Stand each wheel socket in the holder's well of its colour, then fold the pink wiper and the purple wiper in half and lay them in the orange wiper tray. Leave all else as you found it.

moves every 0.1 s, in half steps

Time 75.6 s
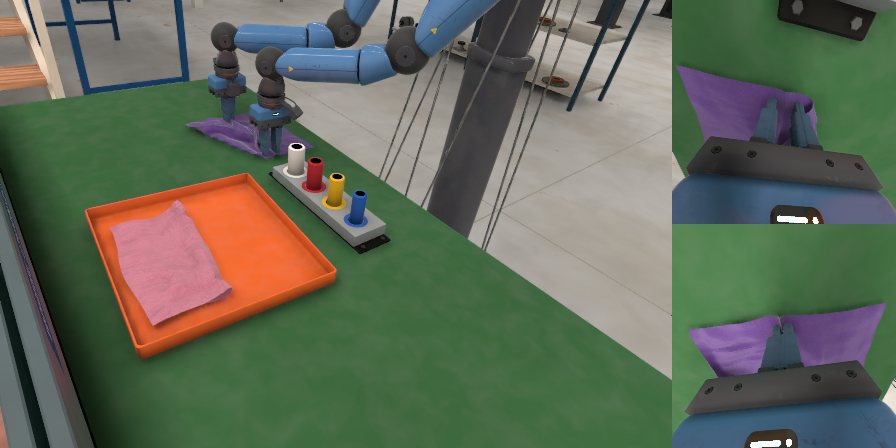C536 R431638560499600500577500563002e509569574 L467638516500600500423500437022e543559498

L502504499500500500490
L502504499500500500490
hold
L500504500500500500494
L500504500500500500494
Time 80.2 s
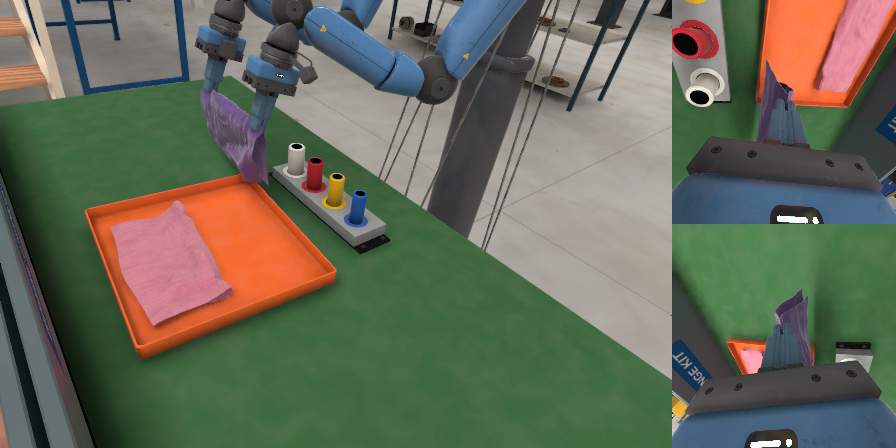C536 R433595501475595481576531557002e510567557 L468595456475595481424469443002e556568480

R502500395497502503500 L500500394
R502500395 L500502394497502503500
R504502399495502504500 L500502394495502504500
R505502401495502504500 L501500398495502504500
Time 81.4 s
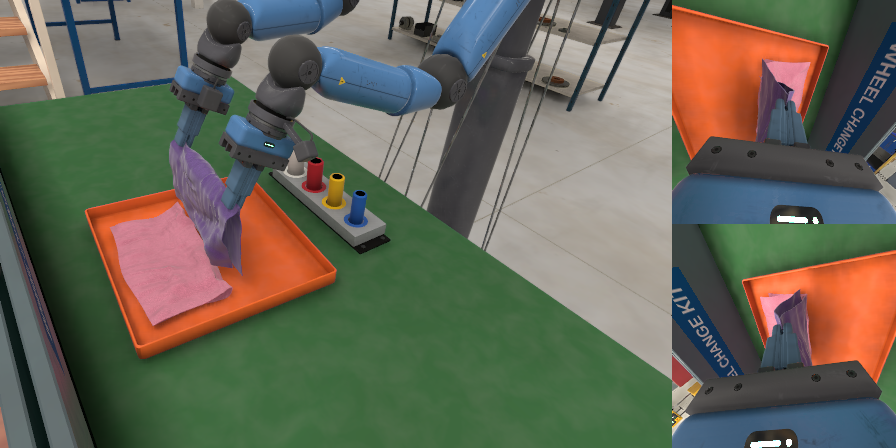C536 R436598438463589475573545551002e503538520 L467598392463589475427455449002e553561455

R499500474 L501498473
R500500491 L499498489498500501500
L500498500
hold
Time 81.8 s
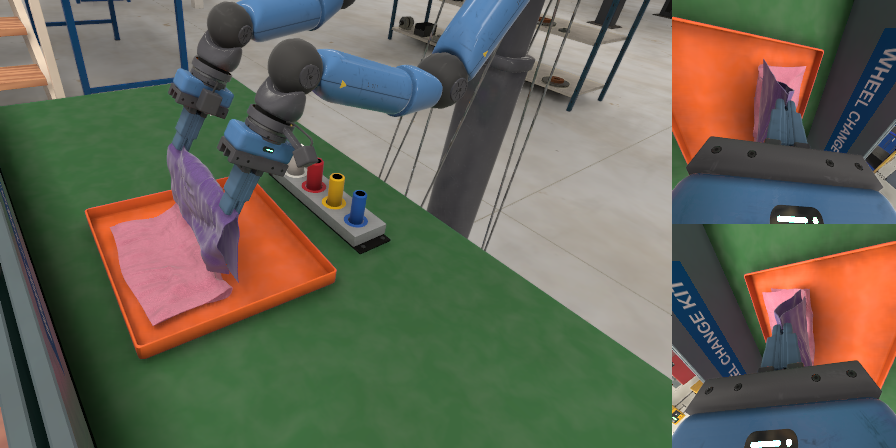C536 R435598436462589474573546551002e502535517 L467597390462589474427454450002e552560453

R500498500
hold
hold
hold
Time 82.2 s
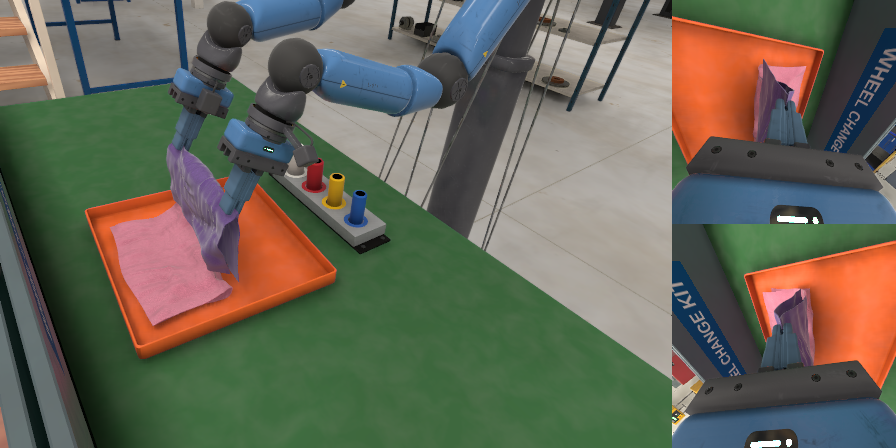C536 R435598436462589474573546551002e502534517 L468598390462589474427454450002e552560453

hold
hold
hold
hold
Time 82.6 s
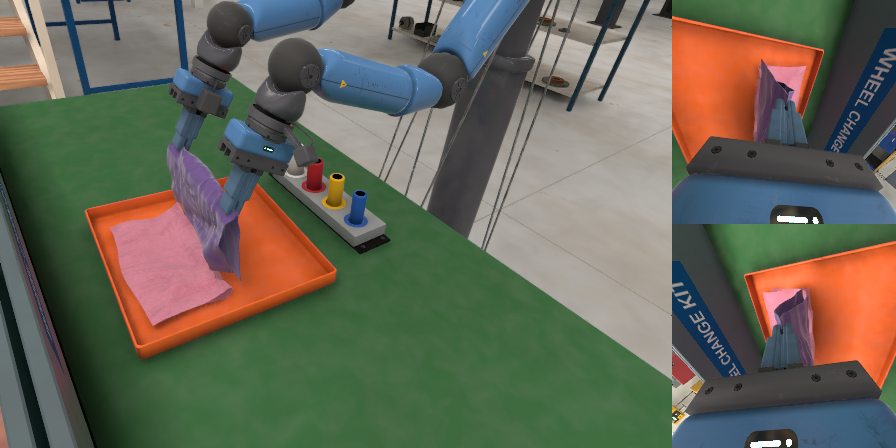C536 R435598436462589474573546551002e502534517 L467597390462589474427454450002e552560453

hold
hold
hold
hold
hold
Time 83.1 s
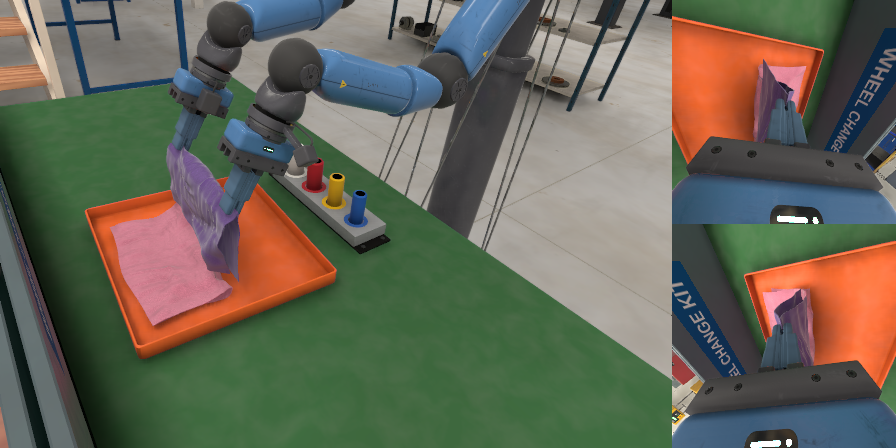C536 R435598436462589474573546551002e502534517 L467597390462589474427454450002e552560453

hold
hold
hold
R499500498496502502500 L493500494496502502500
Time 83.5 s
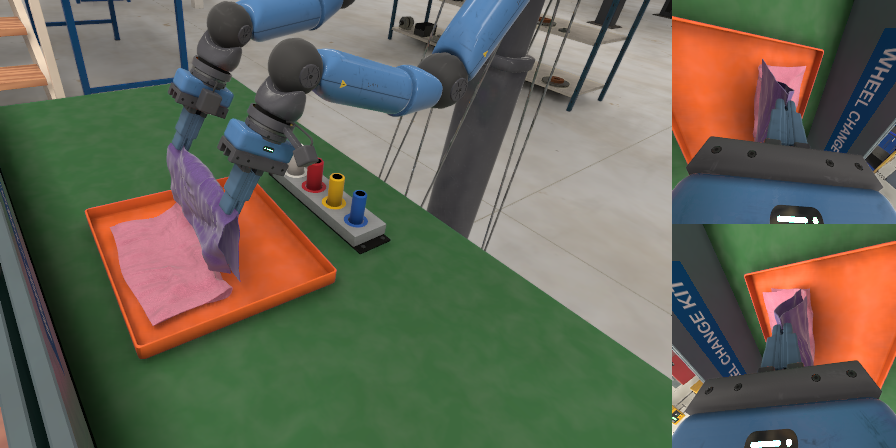C536 R435597436462589474573546550002e502534517 L467598390462589474427454450002e552560453

R498500496494506501500 L486500489495506503500
R497502493491512500500 L474502481490512502500
R494504487487516501500 L462504471487516501500
R492506482482522504500 L449504462483522501500
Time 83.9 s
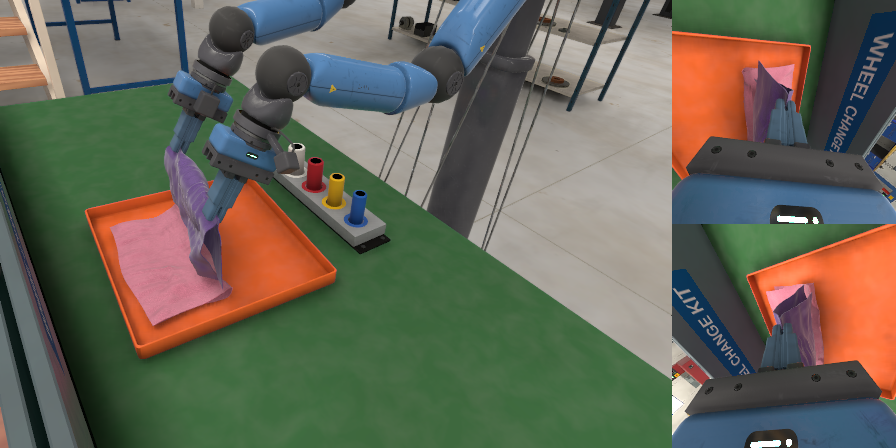C536 R434598434458586471577550539002e502534517 L460598385458586471423450461002e549556451

R492508482480524505500 L443508458480524505500
R493514485483516506500 L459520468484516508500
R496522495490506507500 L483528486488506508500
R501524506501494506500 L514530511499494507500
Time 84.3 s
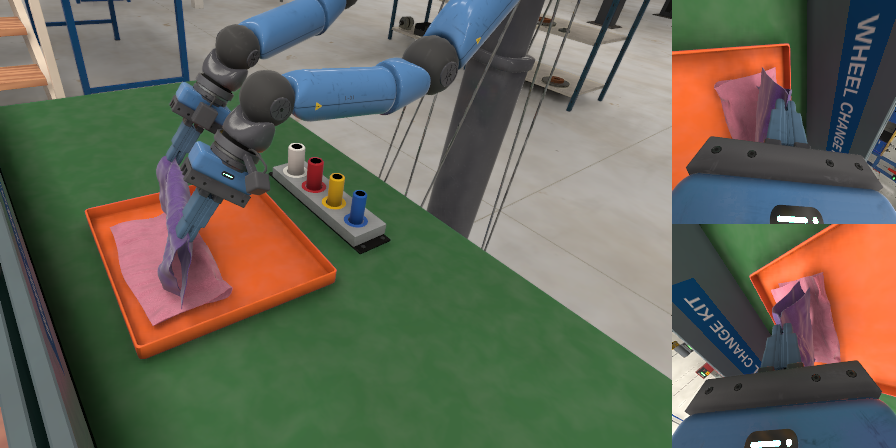C536 R433603432452581467578557527002e503534516 L453603379452581467422443474002e545552447

R504520514511484504500 L541526532511484506500
R506516517516480501500 L556518540516478501500
R511516519519478498500 L559512541519478498500
R522524523519482493500 L555518543519484493500
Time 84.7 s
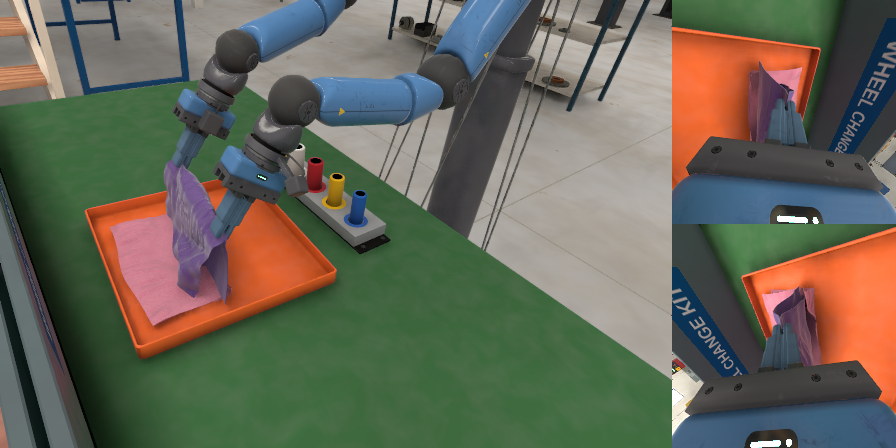C536 R435606435456584469573553543002e503535517 L464607387456584469427446457002e553560454

R532534527516490488500 L552528540516490488500
R540542530511496491500 L549538535512494488500
R543546531506498493500 L546544532507498492500
R543550531503498497500 L543548531
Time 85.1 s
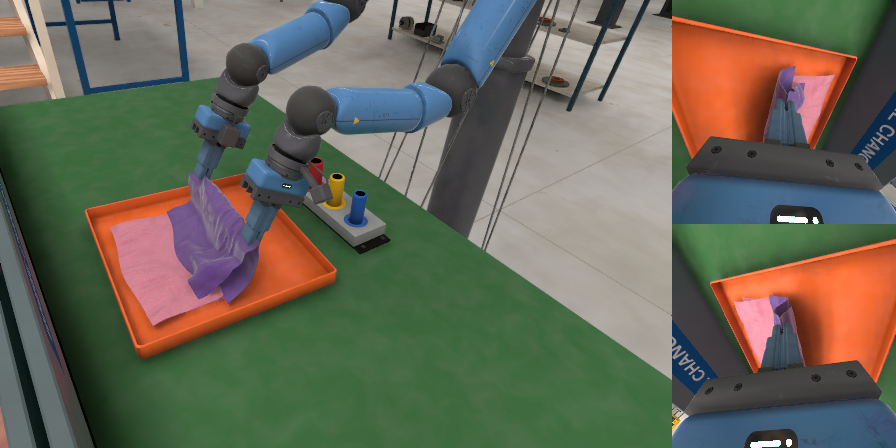C536 R444616442464590475574544551002e506542521 L476616396464590475426456449002e559565458

R539548528 L542548529
R537546527 L539546526
R536542525 L535544523
R532540523 L532540523502498499500
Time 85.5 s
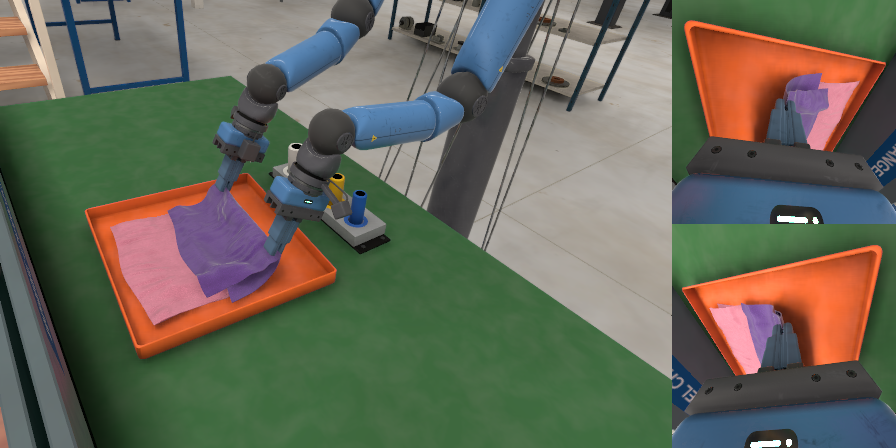C536 R452627448464590475574544551002e512552528 L484627401464590475426456449002e568570464

R532538521 L532538523
R532536521 L530536522500500500500
R530534522 L530534522
R523526516 L523526516
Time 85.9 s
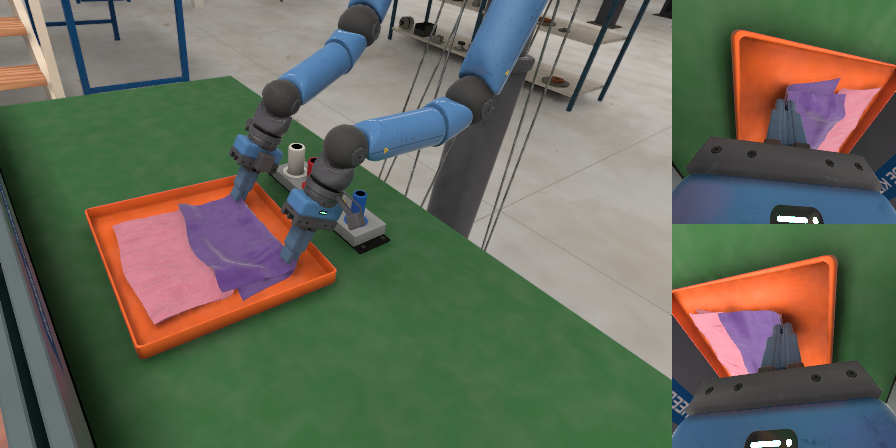C536 R458634452464590475574544551002e517558533 L491634406464590475426456449002e574573469

R514518511 L515516509
R507508506 L506508504
L501502502
hold
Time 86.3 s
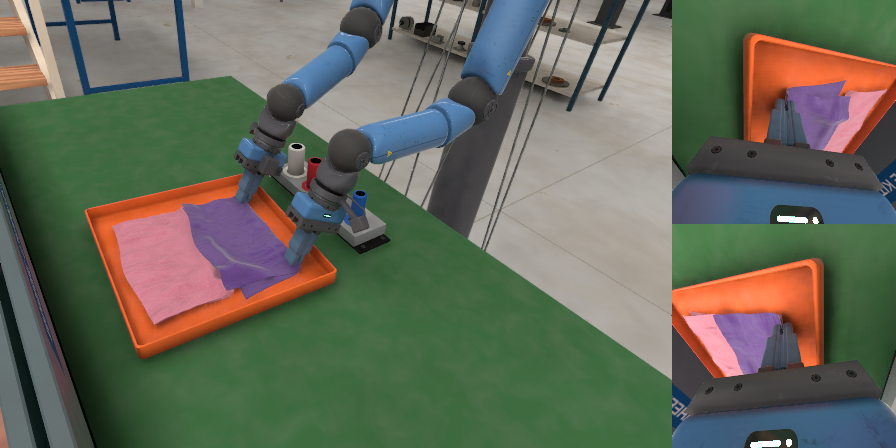C536 R460636453464590475574544551002e519559534 L492636407464590475426456449002e575574470

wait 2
R500498500500500500515 L500500500500500500515
L500500500
R500500500
hold
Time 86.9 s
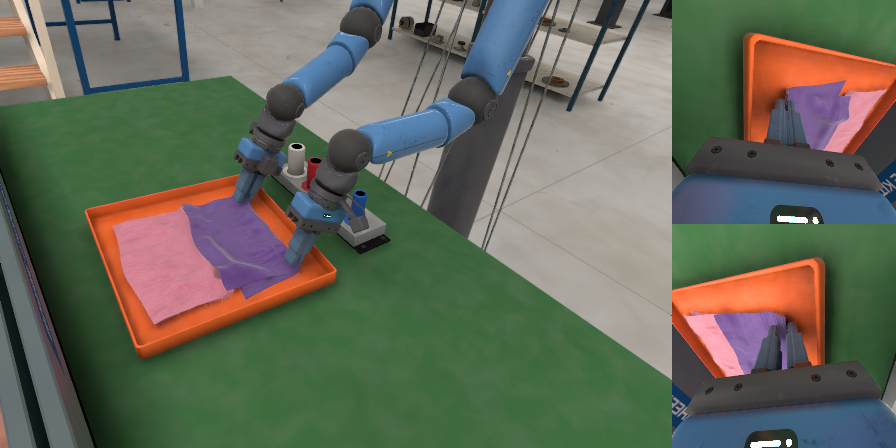C536 R460636453464590475574544551017e519559534 L492636407464590475426456449008e575574470

hold
hold
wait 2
R501500502 L503500503
R501488502 L503488503
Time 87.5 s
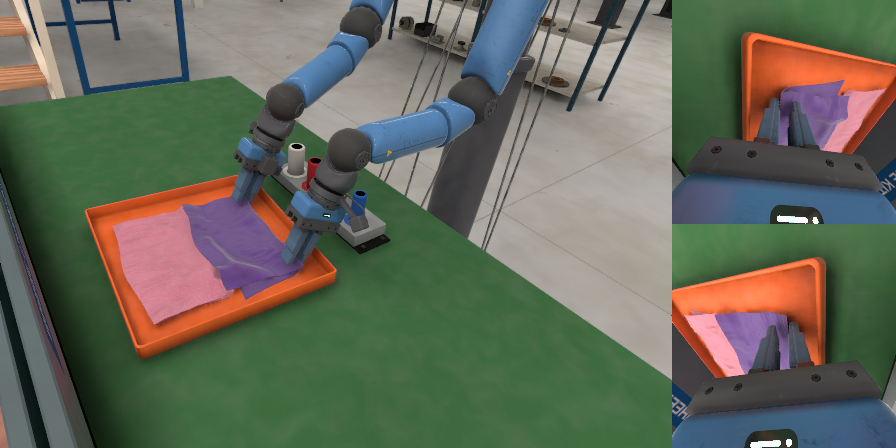C536 R460636453464590475574544551017e519559534 L492636407464590475426456449017e576574470

R502470504 L503470501
R501442506 L505442497
R502420514500500500540 L516420497500500500540
R507416539500500500540 L539416493500500500540
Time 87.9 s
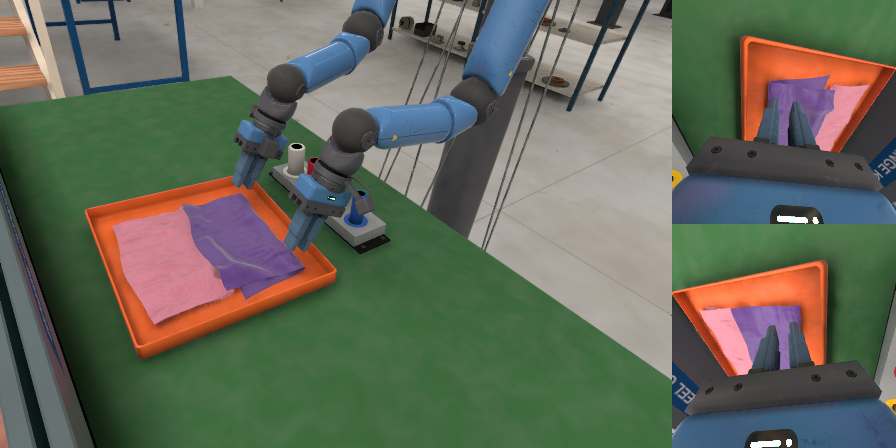C536 R460624455464590475574544551017e521563538 L493624406464590475426456449017e577574471

R509420562500500500540 L562422487500500500540
R509430573502500499540 L571430483500500500540
R509438568502500499540 L568440484500500500540
R506456550500500500540 L550456488499500498540
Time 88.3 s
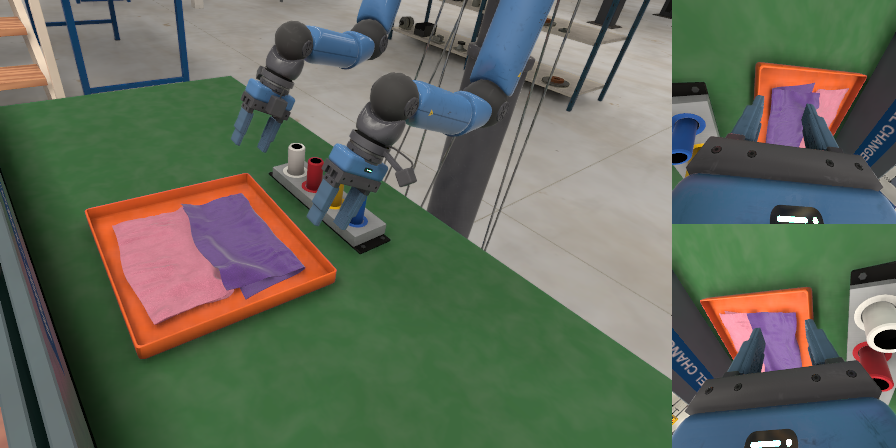C536 R462608469464590475574543551057e525569550 L508608403463590475426456449057e583575473

R503474531 L530474493501500497537
R500490515 L513490494
R499498503 L503498497500500500500
hold
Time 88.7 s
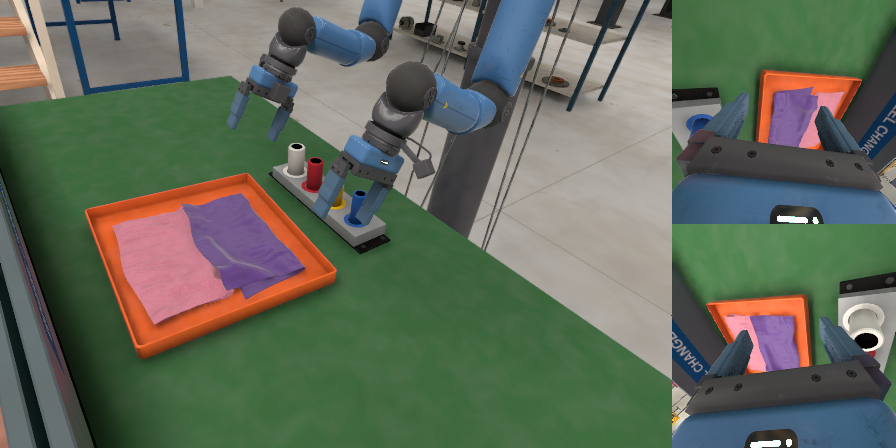C536 R463605473464590475574544551094e526570553 L512605402464590476426457449094e584576473

hold
hold
hold
hold
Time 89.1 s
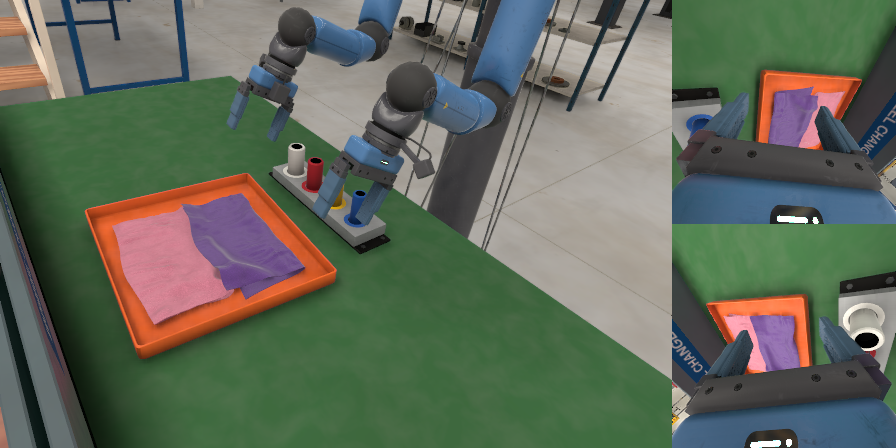C536 R463605473464590475574543551094e526570553 L512605402464590475426457449094e584576473

hold
hold
hold
hold
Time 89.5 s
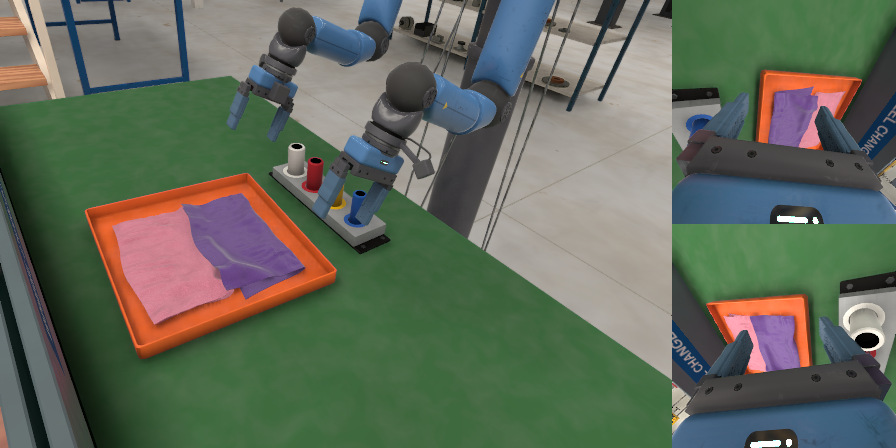C536 R462605473464590475574543551094e526570553 L512605402464590476426457449094e584576473

hold
hold
hold
hold
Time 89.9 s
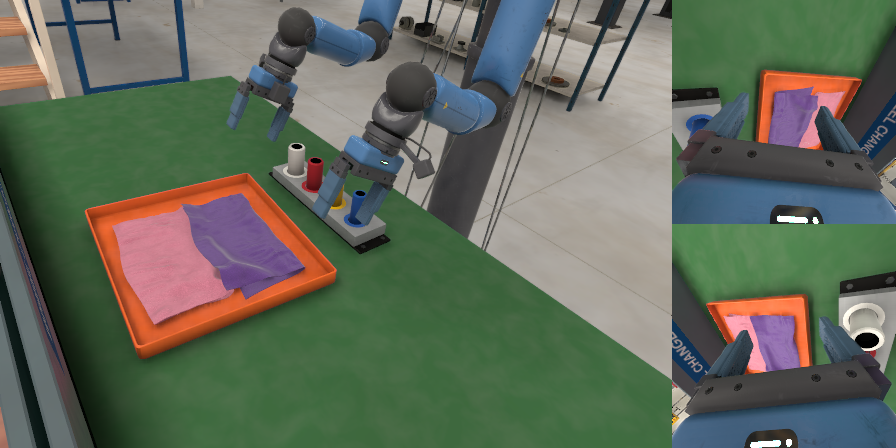C536 R463605473464590475574543551094e526570553 L512605402464590475426457449094e584576473

done
